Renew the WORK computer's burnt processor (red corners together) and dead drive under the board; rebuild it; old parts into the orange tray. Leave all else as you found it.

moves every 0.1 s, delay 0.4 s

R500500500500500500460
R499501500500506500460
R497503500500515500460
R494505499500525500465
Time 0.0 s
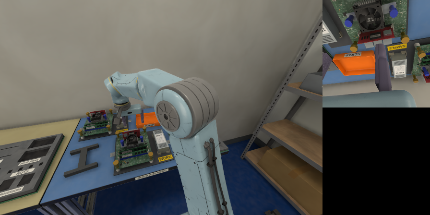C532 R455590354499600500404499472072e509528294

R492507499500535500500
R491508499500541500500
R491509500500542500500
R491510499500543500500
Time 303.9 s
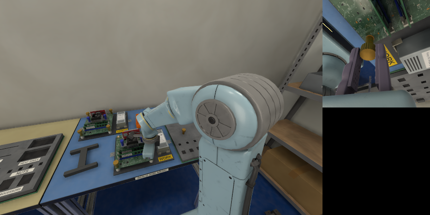C532 R484621336500600500505500600022e524523283

hold
R500499501
R500496502
R500488502
R501480502500498500500
R507478506500488500500
R514480512500476500500
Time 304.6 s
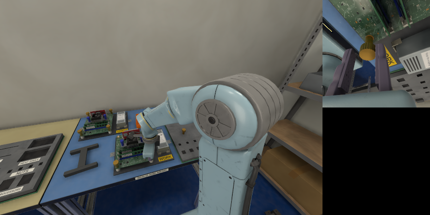C532 R484620337500600500504500600032e524522283

R520486517500468500500
R522492519500464500500
R523497519500462500500
R523498519500461500500
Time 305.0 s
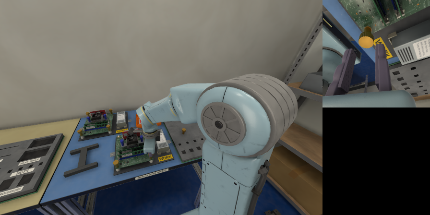C532 R485613338499600500496500600032e526522280

R523499520500462500500
R523500521501461500500
R524500520501459499500
R524501520500459499500
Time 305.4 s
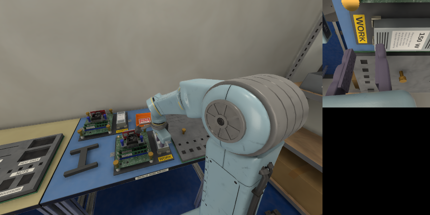C532 R495609346499600500446499584032e528522281

R524502521500459500500
R524503520500459500500
R525503520501458500500
R525504521501458500500
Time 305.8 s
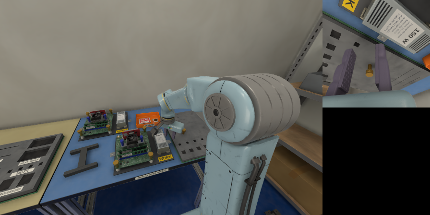C532 R505608355499600500408499539032e529523285

R526507521500457500500
R525509522500457500500
R522511519500463500500
R517512513501472500500
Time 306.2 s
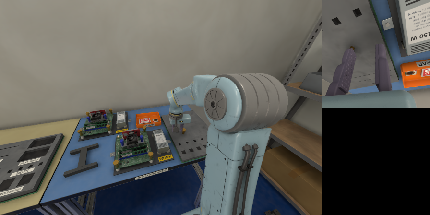C532 R516610364499600500402499478032e532524292

R509510508501484500500
hold
R500501500500499499500
hold
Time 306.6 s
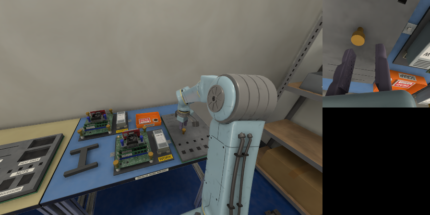C532 R526613373499600500433499425032e537527301

R500500500500500500500
R500503500
R500508500
R500513500
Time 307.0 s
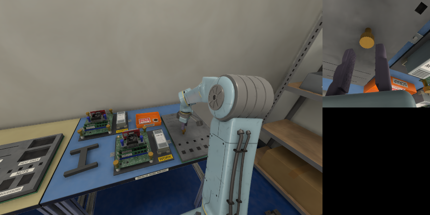C532 R529616375500600500445500416032e539528303

R500514499
R501511500
R502507503
R502504503
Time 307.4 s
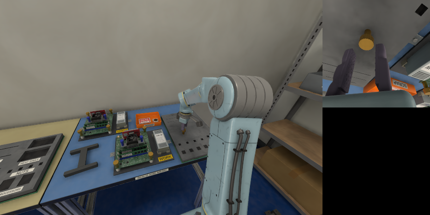C532 R529617375500600500445500416032e539528304

hold
hold
R500500500500501500487
hold
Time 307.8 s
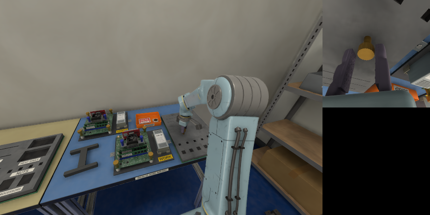C532 R529622376500600500445500416032e539530307

hold
hold
hold
R500500500500500500495
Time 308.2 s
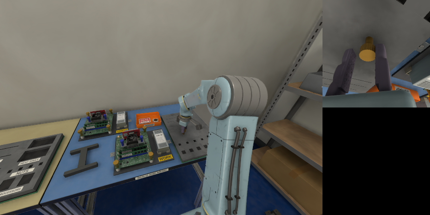C532 R530623376500600500445500417031e539530307

hold
hold
R500492500
R498482500500498500500
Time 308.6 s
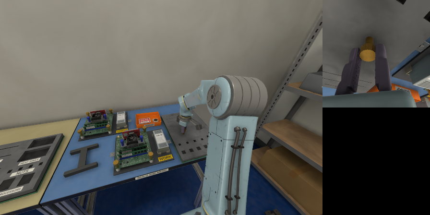C532 R529623376500600500444500417022e539530307

R488471500501490500500
R476464499500482500500
R461465497500471500500
R450471497500461500500
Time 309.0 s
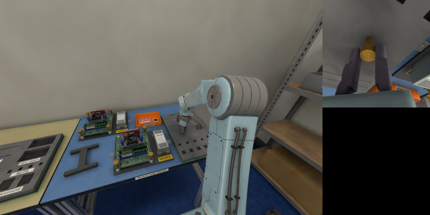C532 R529621376500600500444500417022e539530306

R444478497500457500500e493502504
R441483497500455500500
R440488497500454500500
R439492497499453500500
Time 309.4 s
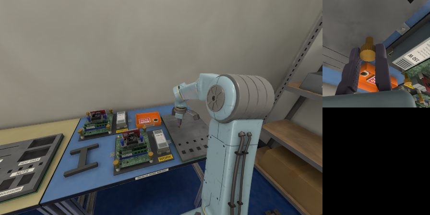C532 R519607375500600501469500405022e536527301

R439495497499453500500
R439498497500454501500
R438501496500453501500
R439504497500453500500
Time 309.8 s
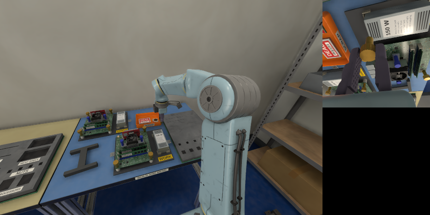C532 R494599374500600501536500407022e532529304

R440509497500454500500
R442515497500455501500
R449523497500460501500
R458529498500468500500
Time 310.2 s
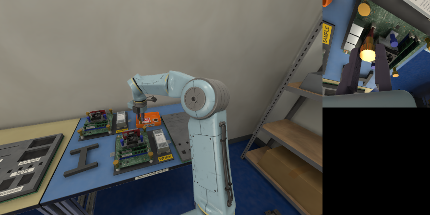C532 R467598372500600500589500454022e524534315

R475528499500480500500
R490523500500492501500
R499512500
R500504500500500500500
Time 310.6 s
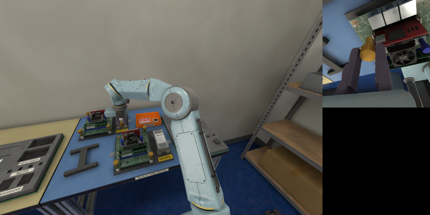C532 R442604370500600500598500519022e510545327

hold
hold
R501506501
R501513501
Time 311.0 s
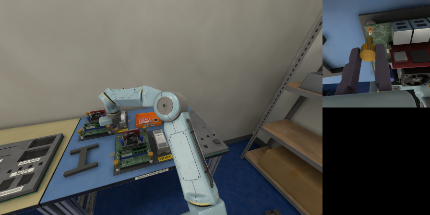C532 R435614370500600500593501536022e506551331

R501514501
R500511500
R500506500
hold
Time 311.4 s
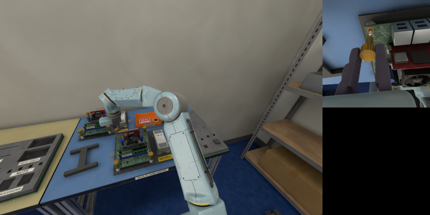C532 R435615370500600500593500537022e506551332

hold
R500500499500512500500
R501500497500525500500
R500499496500537500500e499495495
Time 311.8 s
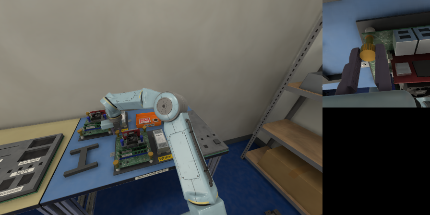C532 R435620370500600500593500537022e506552333

R500499496500546500500
R499499495500549500500
R498499496500550500500
R497499496500551500500
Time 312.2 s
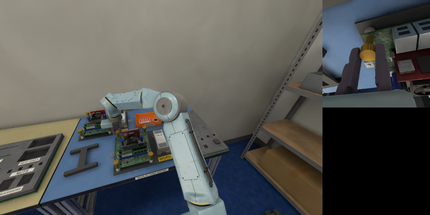C532 R435620370500600500598500519022e505551332

R497499497500552500500
R496499497500553500500
R495499498500553500500
R495499499500553499500
